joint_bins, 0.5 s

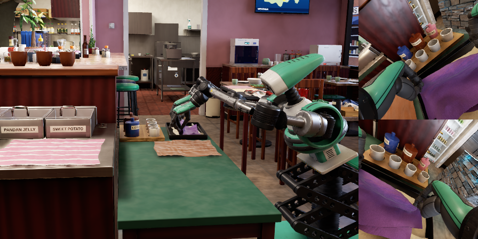R joints 119 51 -69 101 62 -84 57, 685 -196 50, 9 8 -99, 98 -16 8, 0, tips 11 50 116, 20 36 119, 4 64 123, -11 43 120, -27 86 110. L joints 129 22 -83 82 67 -73 56, 711 -11 51, 9 -9 -99, -98 14 -10, 0, tips 12 -37 121, 20 -41 122, 4 -49 123, -12 -47 122, -28 -88 109. Torso joints 27. Base. Camera 963 1824 432, -13 -97 -18, -99 13 2

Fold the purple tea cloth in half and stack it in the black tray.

129 128 123 124 130 135 124 0 128 128 128 128 128 128 128 128 128 128 128 128 128 128 128 126 127 126 128 126 128 132 0 128 128 128 128 128 128 128 128 128 128 128 128 128 128 128 129 128 128 128
